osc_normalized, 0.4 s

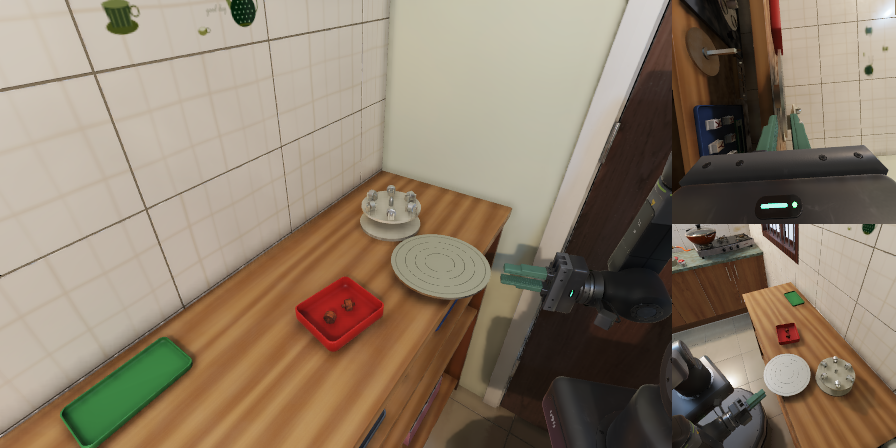R 225 -300 21, 100 -8 0, 0 0 100, 18. Base. Camera 426 297 520, 20 -80 -57, -97 -22 -3

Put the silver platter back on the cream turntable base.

[0.269, -0.019, -0.003, 0.000, 0.000, 0.000, 0.68, 0.000, 0.000, 0.000]
